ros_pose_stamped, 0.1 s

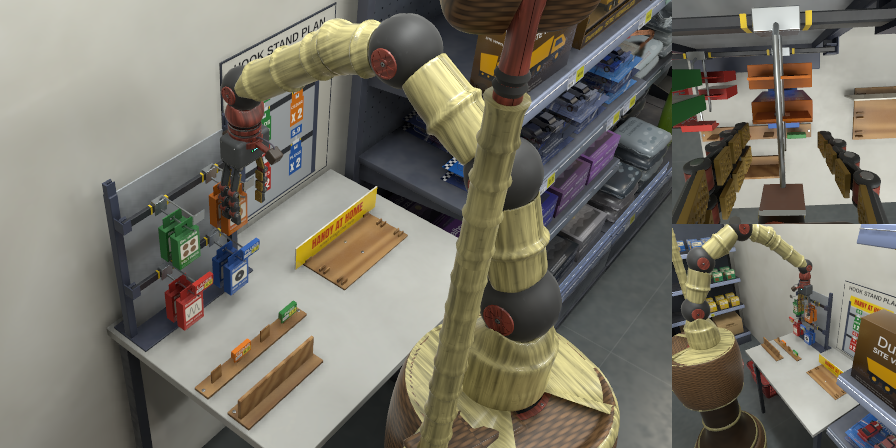R 640 168 318, 0 0 -100, 31 -95 0, 71. Camera -554 788 1447, 61 -44 -66, -54 -84 6
pose: {position: {x: 0.6397, y: 0.1684, z: 0.3176}, orientation: {x: 0.987, y: 0.159, z: 0.002, w: 0.000}}
gripper: {position: 0.0711}

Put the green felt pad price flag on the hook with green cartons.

pose: {position: {x: 0.5922, y: 0.1504, z: 0.3279}, orientation: {x: 0.981, y: 0.192, z: 0.002, w: 0.001}}
gripper: {position: 0.0311}
